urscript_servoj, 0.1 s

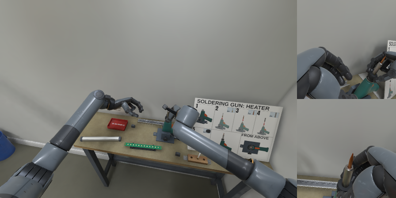R joints 41 33 -57 96 16 -61 96, 644 -1 168, 14 44 -89, 96 -29 1, 23, tips 17 28 123, 25 67 125, 6 67 124, -13 40 59. L joints 23 35 -9 88 90 -64 12, 617 159 210, -23 -81 -54, -96 28 -1, 27, tips 17 -25 123, 25 -68 125, 6 -68 124, -13 -41 67. Torso joints 702. Base. Camera 134 15 708, 76 14 -63, 18 -98 0
servoj([0.7202, 0.5696, -0.9948, 1.6764, 0.2817, -1.0670, 1.6789]) # right
rq_move(195) # right
set_thumb([0.017, 0.028, 0.123]) # right
set_index([0.025, 0.067, 0.125]) # right
set_middle([0.006, 0.067, 0.124]) # right
set_ring([-0.013, 0.040, 0.059]) # right
servoj([0.4003, 0.6194, -0.1531, 1.5379, 1.5769, -1.1154, 0.2035]) # left
rq_move(183) # left
set_thumb([0.017, -0.025, 0.123]) # left
set_index([0.025, -0.068, 0.125]) # left
set_middle([0.006, -0.068, 0.124]) # left
set_ring([-0.013, -0.041, 0.067]) # left
set_torso([0.702])
set_base([0.000, 0.000, 0.0000])

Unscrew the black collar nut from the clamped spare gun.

servoj([0.8138, 0.6882, -1.0322, 1.6421, 0.6982, -0.7959, 1.2246]) # right
rq_move(234) # right
set_thumb([0.018, 0.043, 0.119]) # right
set_index([0.024, 0.059, 0.122]) # right
set_middle([0.006, 0.060, 0.122]) # right
set_ring([-0.013, 0.041, 0.057]) # right
servoj([0.4003, 0.6198, -0.1516, 1.5346, 1.5793, -1.1169, 0.2000]) # left
set_index([0.025, -0.069, 0.125]) # left
set_middle([0.006, -0.069, 0.124]) # left
set_base([0.000, 0.000, 0.0006])
